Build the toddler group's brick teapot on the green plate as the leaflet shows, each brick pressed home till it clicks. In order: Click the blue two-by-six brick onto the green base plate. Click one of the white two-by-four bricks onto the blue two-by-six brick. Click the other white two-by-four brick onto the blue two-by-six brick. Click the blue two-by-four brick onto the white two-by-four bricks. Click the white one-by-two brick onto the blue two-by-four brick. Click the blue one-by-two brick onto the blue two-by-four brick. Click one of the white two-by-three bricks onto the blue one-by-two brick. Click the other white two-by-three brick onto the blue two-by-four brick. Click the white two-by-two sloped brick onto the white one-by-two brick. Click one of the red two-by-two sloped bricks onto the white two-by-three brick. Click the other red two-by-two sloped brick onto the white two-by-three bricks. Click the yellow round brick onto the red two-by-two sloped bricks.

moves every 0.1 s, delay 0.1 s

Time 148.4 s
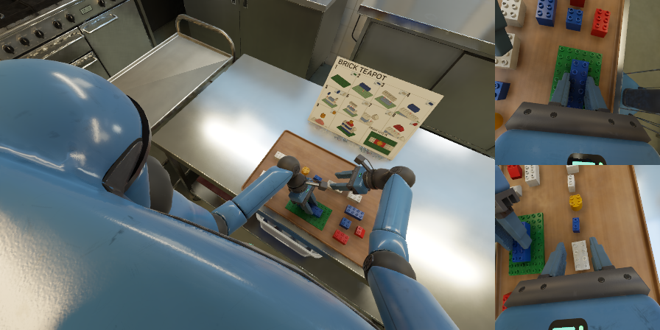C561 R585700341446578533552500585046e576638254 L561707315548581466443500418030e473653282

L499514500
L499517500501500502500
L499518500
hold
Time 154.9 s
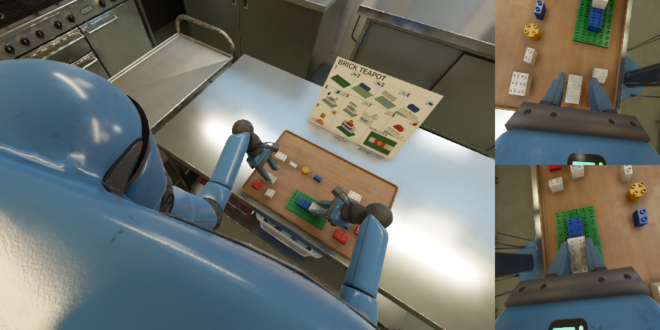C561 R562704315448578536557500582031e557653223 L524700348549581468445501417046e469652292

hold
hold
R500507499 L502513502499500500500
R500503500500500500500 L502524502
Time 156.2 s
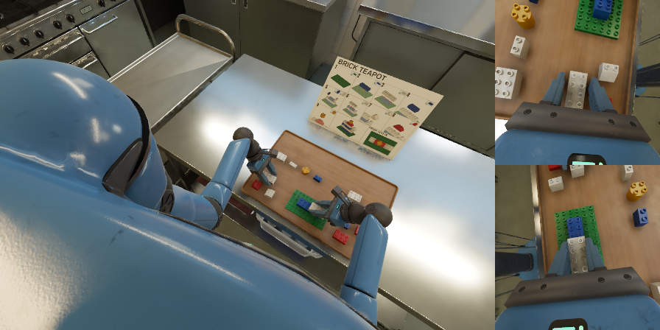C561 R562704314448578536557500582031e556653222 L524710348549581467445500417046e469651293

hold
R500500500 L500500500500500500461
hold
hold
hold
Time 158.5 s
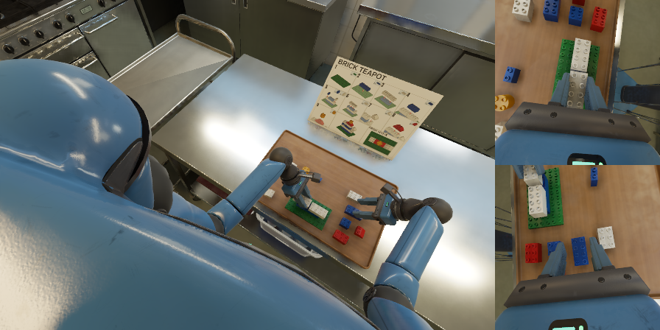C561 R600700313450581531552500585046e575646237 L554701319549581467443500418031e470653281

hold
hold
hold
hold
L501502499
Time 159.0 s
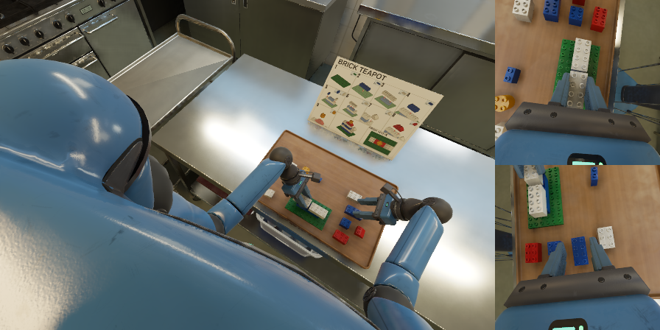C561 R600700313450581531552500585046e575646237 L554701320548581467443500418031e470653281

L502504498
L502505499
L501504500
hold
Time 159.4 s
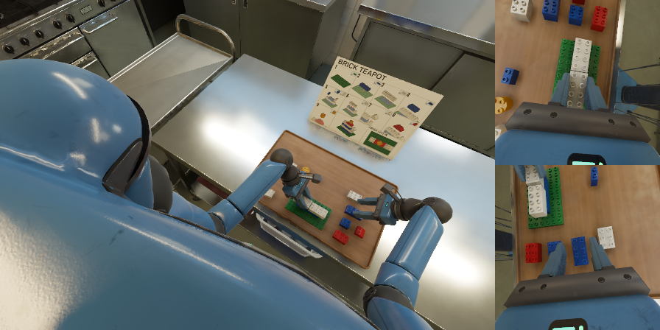C561 R600700313450581531552500585046e575646237 L555703319549581467443500418031e471653281

hold
L501501499
L501501498
L502501498
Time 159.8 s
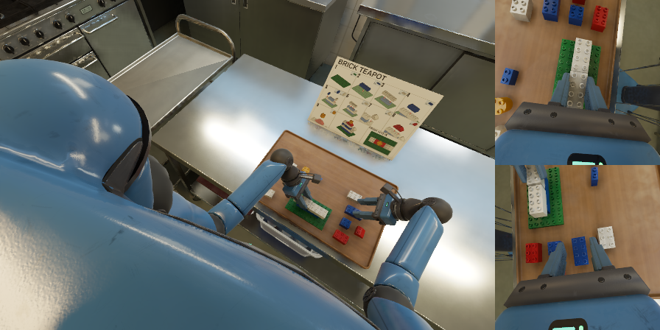C561 R600700313450581531552500585046e575646237 L555703319549581467443500418031e471653281

hold
hold
hold
L500505500
L500509500500500501500
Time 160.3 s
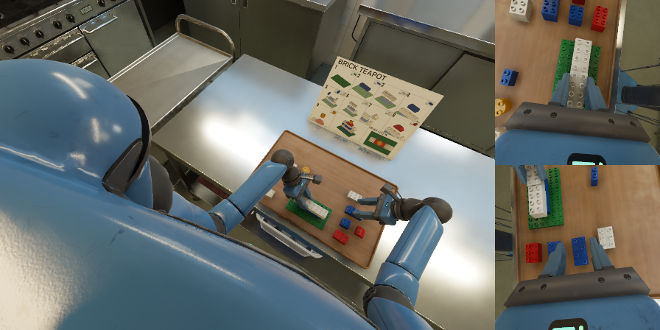C561 R600700313450581531552500585046e575646237 L556703319549581467443500418031e471653281

L499511500
L500512500
hold
L499511500
hold
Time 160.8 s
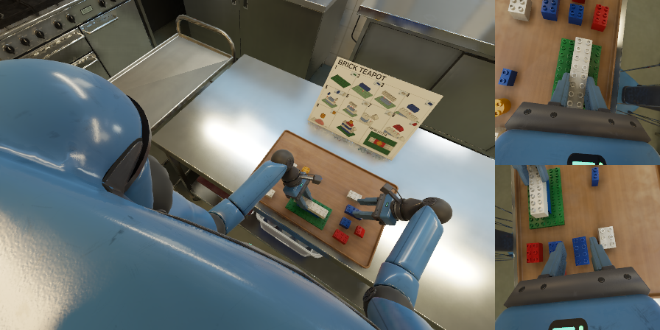C561 R600700313450581531552500585046e576646238 L556704320549581467443500418031e472653283

hold
R501513502 L500507500
R501524502 L500503500
R501524502 L500502500500500500500
R501517501 L500501500
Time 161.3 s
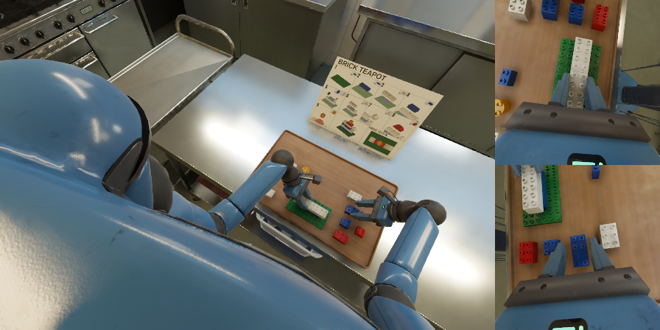C561 R600707313449581531552500585046e576645238 L555704319549581467443500418031e471653281

R500510499
R500505499
hold
hold
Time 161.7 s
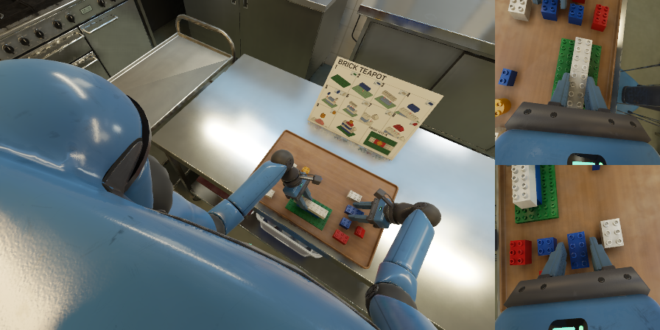C561 R600710313450581531552500585046e577645238 L555704319549581467443500418031e471653282

R500501500500500500460 L500501500500500500515
R500501500500500500460
R500500500500501500460
hold
R500500500500500500468
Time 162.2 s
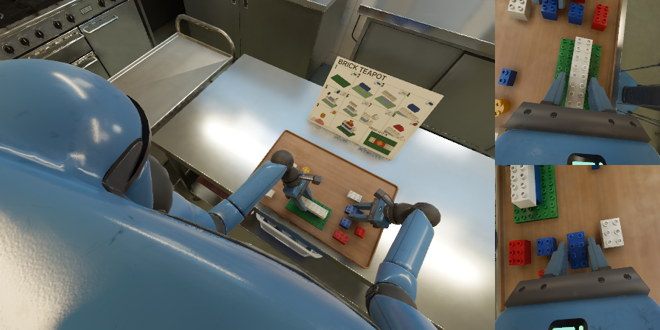C561 R600710313450581531553500585031e576645238 L555704319548581467443500418046e471653281

hold
hold
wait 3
R499493500 L500492500
R498486500 L499483501501501500500
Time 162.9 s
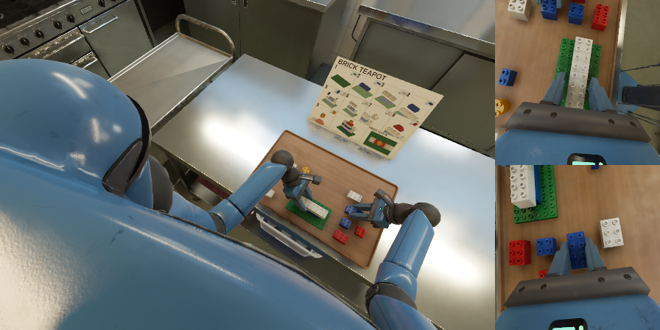C561 R600710313450581531553500585031e576645238 L555704319548581467443500418046e471653281

R492478500 L499473507505505500500
R483472501 L498467513509512500500
R469473503500501500500 L496474524516522500500
R458480504 L494488535522531501500
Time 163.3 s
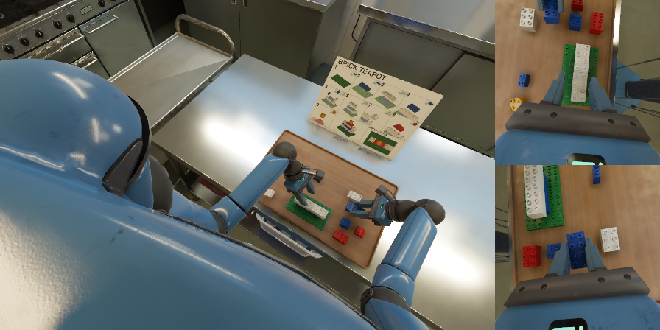C561 R595700314451581531553500585031e570648234 L555692323544584469433509426046e474652285

R452488505500501501500 L493502540524536503500
R451493505500501501500 L493510540523538504500
R452496504500502501500 L494514540521539505500
R455498504 L494514540519540506500
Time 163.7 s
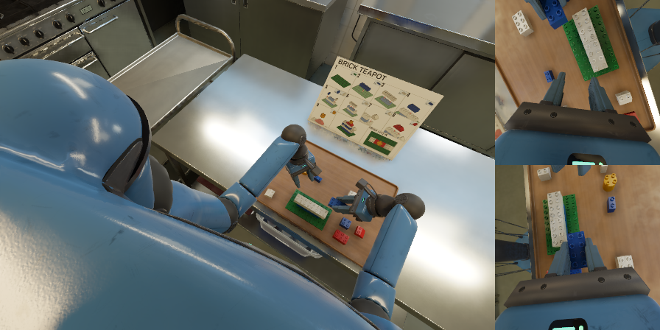C561 R574695315451581532555500584031e560652228 L552693340527594481405523478046e483648295

R462500503501501501500 L493513539517540507500
R470501502 L493513538515538508500
R481503502 L494511533512534508500
R490505501 L496509527509528508500
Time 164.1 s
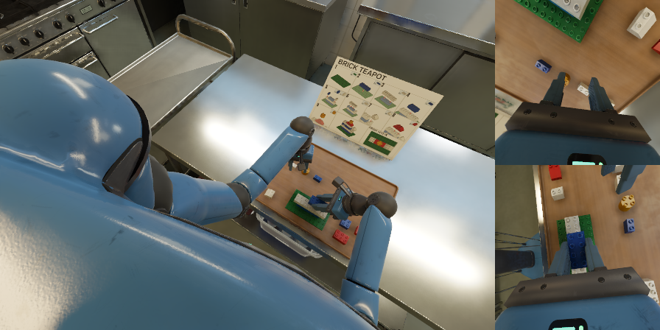C561 R559695317451581533556500583031e556653224 L549699357509599493408511539046e491643303

L497506518506519506500
R499501500 L498503511503512504500
L499501505502506502500
hold
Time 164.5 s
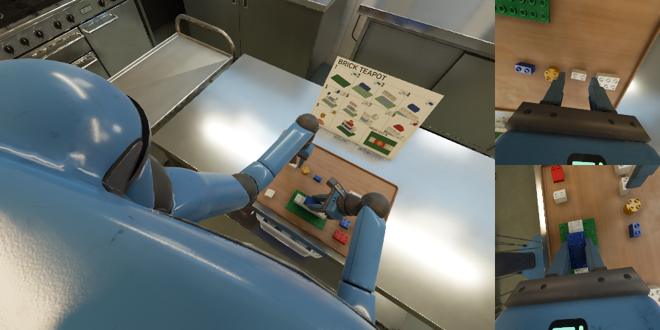C561 R557696317451581533556500583031e555653224 L548702365500600499422500562046e494641306

hold
L500500500
hold
hold
hold
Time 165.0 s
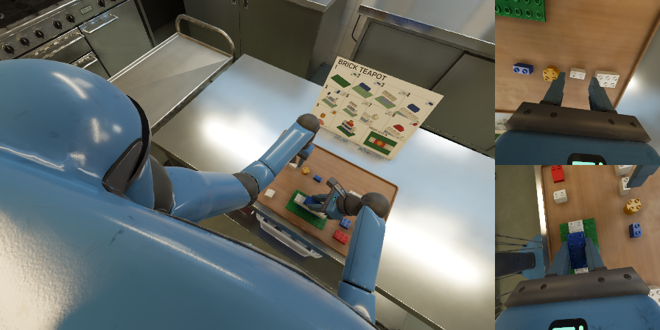C561 R557696317451581533556500583031e555653224 L548702365500600500422500562046e494641306

hold
R500502500
R500505500
R500505500
R500503500
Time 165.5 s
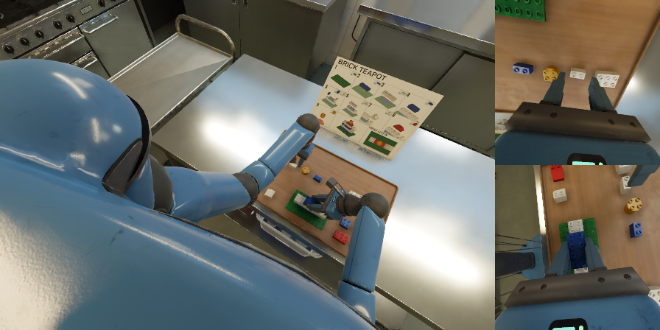C561 R558698317451581533556500583031e556653224 L548702365500600500422500562046e494641306

hold
hold
R499501500
R498501501
hold
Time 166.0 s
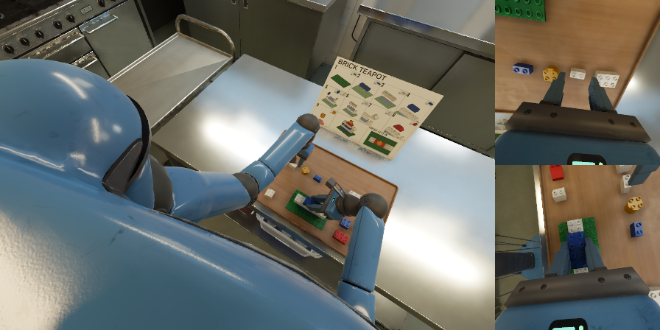C561 R557698318451581533556500583031e555653224 L548702365500600500422500562046e494641306

R498501501
R499501501
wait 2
R500506500499500499500
R500510500
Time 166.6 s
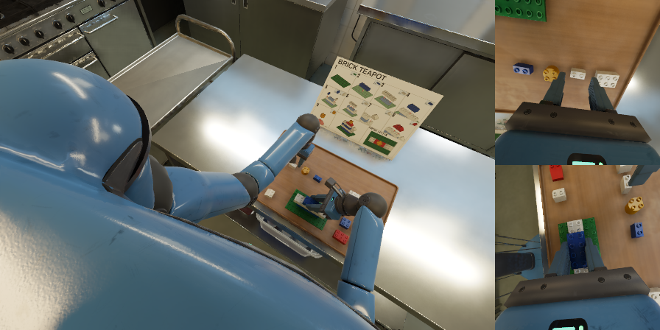C561 R557698318451581533556500583031e556653225 L548702365500600500422500562046e494641306

R501513499
R501515499498501499500
hold
R500513499
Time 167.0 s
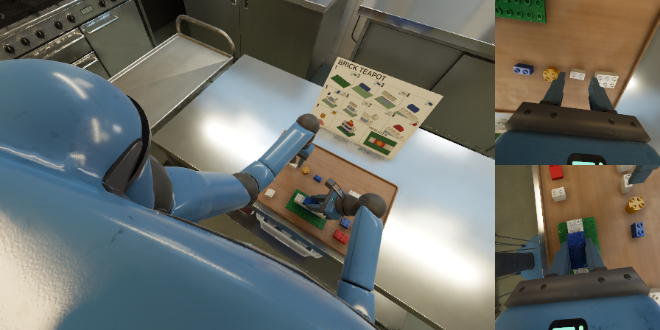C561 R558699319451581533556500583031e557653226 L548702365500600500422500562046e494641307

hold
hold
R500508500499500499500 L501513502
R500504500 L501524502
R500502500500500500500 L501524502
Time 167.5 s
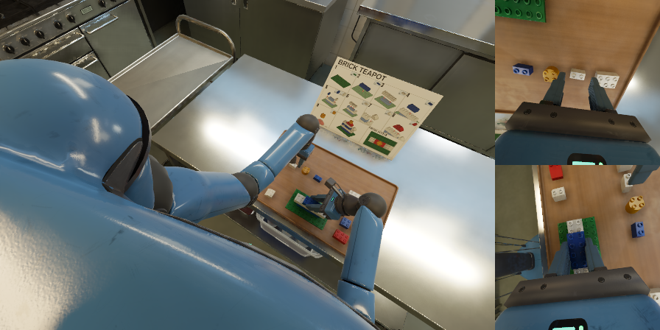C561 R558699318451581533556500583031e556653225 L548705365500600500422500562046e494641307

R500501500 L501517501
L500509500
L500504500
L500502500
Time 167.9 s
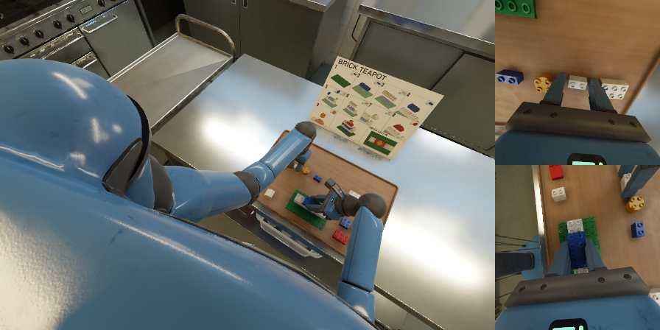C561 R557699318451581533556500583031e556653224 L548712365500600500422500562046e494640307

hold
hold
R500501500500500500515 L500500500500499500460
L500500500500499500460
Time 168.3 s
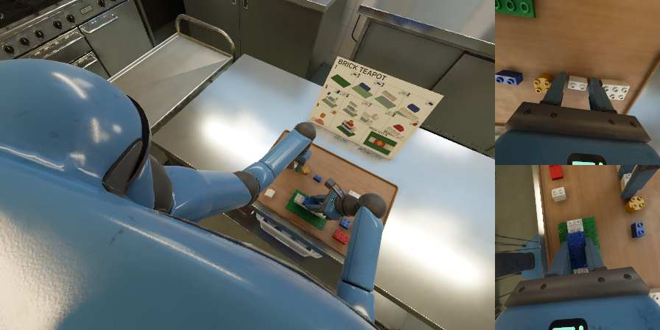C561 R557699318451581533556500583031e556653224 L548712365500600500422500562046e494640307

L500500500500500500460
hold
L500500500500500500460
hold
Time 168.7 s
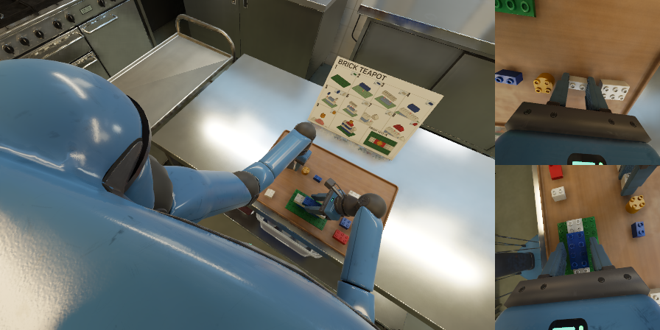C561 R557699318451581533556500583046e555653224 L548712365500600500421500562031e494640307

hold
hold
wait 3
R503493498 L500493500
R508485495500500499500 L501485497500498500500
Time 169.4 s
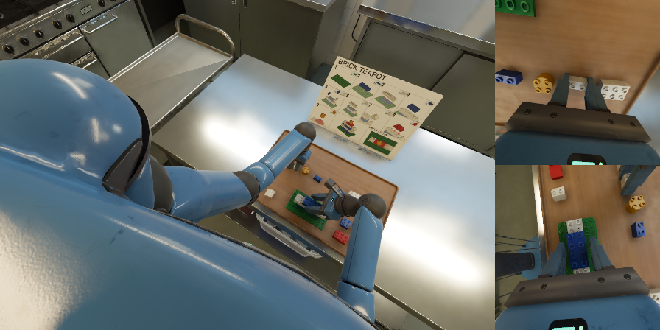C561 R558698317451581533556500583046e556653224 L548711365500600500421500562031e494640307

R516476492501497497500 L504477488500491500500
R524470490502494495500 L508474478500482500500
R535472490503488491500 L513477468500474500500
R544480491504481486500 L515482462499468500500
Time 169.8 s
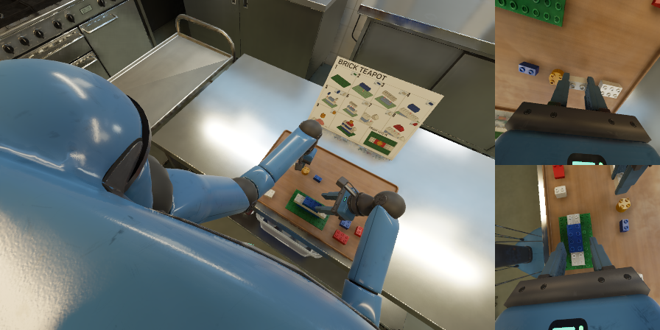C561 R568687314455584531548493588046e558652226 L552701356500600501408500540031e493643301

R549493494504475482500 L516487459499465500500
R551503497504472481500 L517490458499465500500
R551509499503470481500 L517491458500465500500
R550511499502468481500 L516491458500464500500
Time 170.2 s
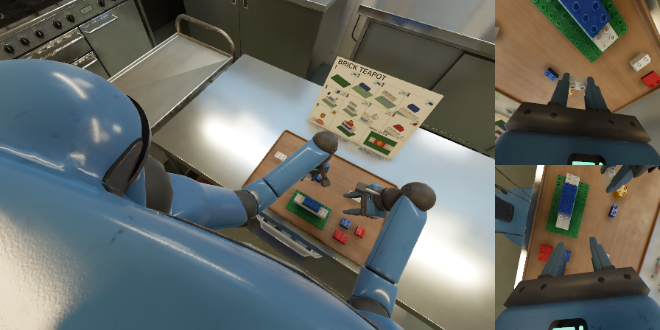C561 R590687312468592521506480598046e565649234 L558696338500600501401500488031e493646293

R549512498501467481500 L516490458499464500500
R549511498500467482500 L516490458499465500500
R549511499498468484500 L516494459500465500500
R548511500496468485500 L515498461500466500500
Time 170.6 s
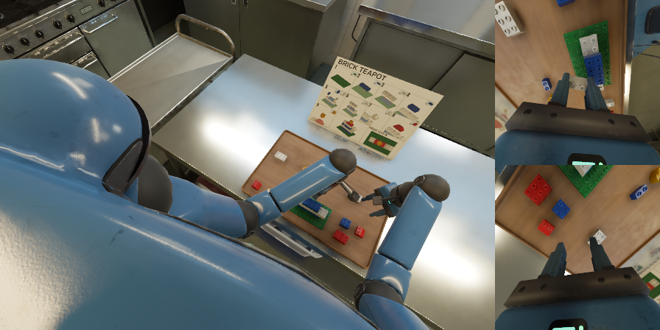C561 R611692311485598510454485588046e573645242 L566692320500600501421500439031e494647287

R542509499496472487500 L513506469500473499500
R534507499496477490500 L509514477499481499500
R524505500497483493500 L505515487499489500500
R515502500498490496500 L502512496500496500500
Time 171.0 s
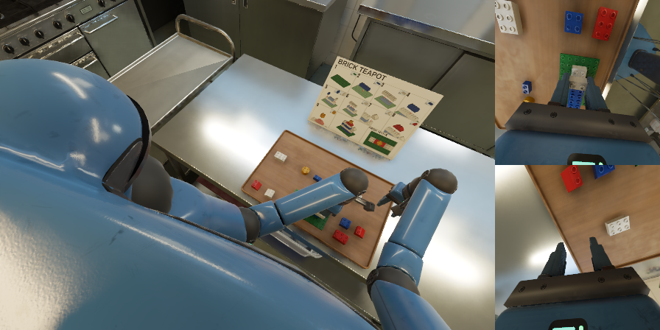C561 R626695311498600501425498566046e578641247 L570697309500600500443500418031e495647283

R507501499499495498500 L500506499
R502500500
hold
hold
hold
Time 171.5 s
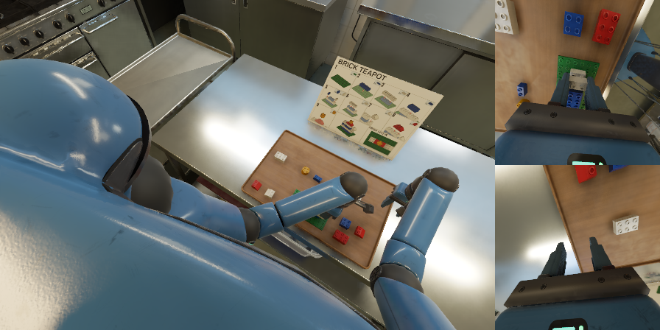C561 R628696311500600500422500563046e579640248 L570698309500600500443500418031e495647283

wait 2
L500503500
L499505501
L499505500
L500504500
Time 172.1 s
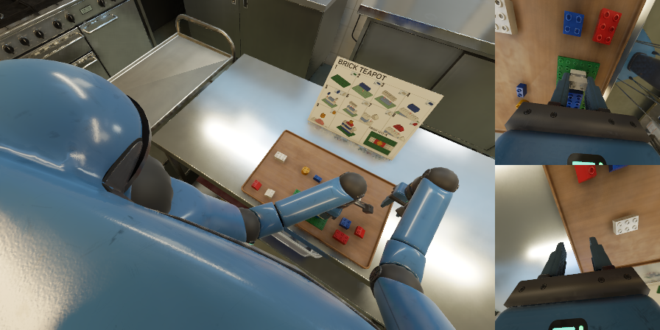C561 R628696311500600500422500563046e579640247 L570700309500600500443500418031e494647283

hold
hold
hold
L501501499
L502501498
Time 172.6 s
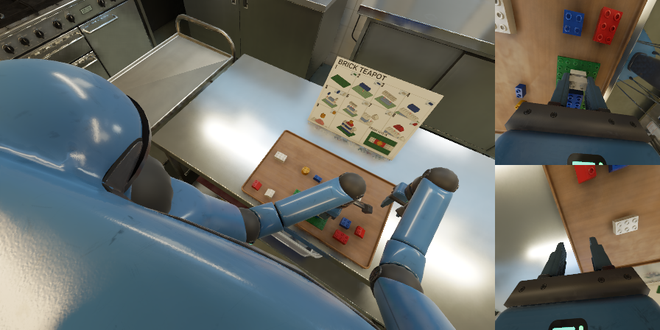C561 R628696311500600500422500563046e579640248 L570700309500600500443500418031e495647283

L502501498
L502501499
hold
hold
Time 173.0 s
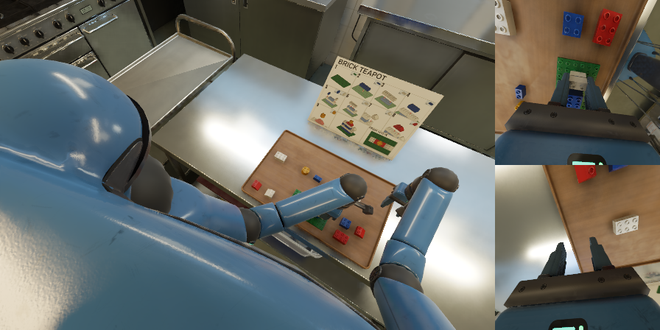C561 R628696311500600500422500563046e579640247 L570700309499600500443500418031e495647283

hold
L500504500
L500507500
L500507500
L500507500499499500500
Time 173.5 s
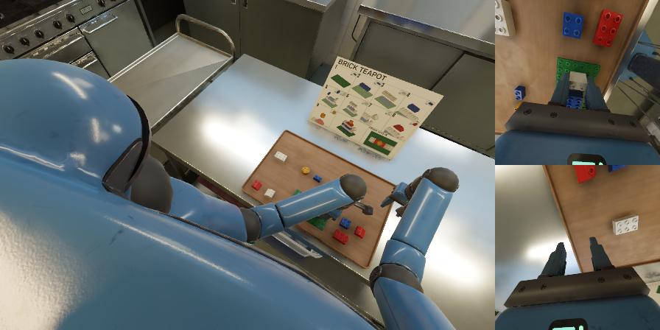C561 R628695311500600500422500563046e580640248 L571701309500600500443500418031e495647283

L500508500
L500508500500500500500
hold
hold
L500505500
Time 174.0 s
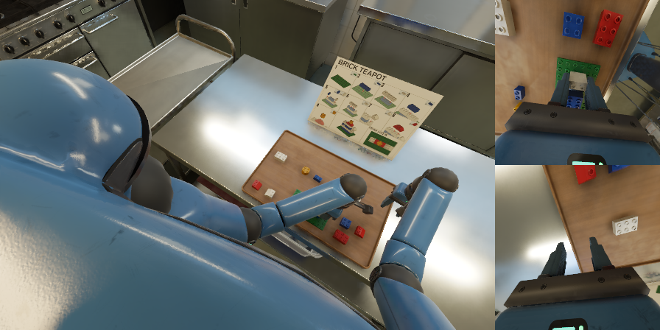C561 R628695311500600500422500563046e580640248 L571701309500600500444500417031e496647284

L500502500
L500501500
L500501500500500500515
hold
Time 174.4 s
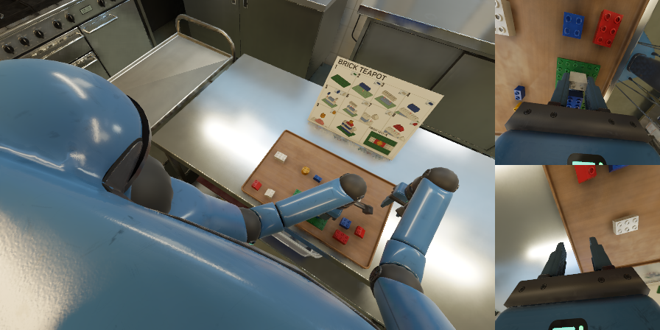C561 R628695311500600500422500563046e579640248 L570701309500600500444500417031e495647283

hold
hold
hold
hold
R499500500 L499498500
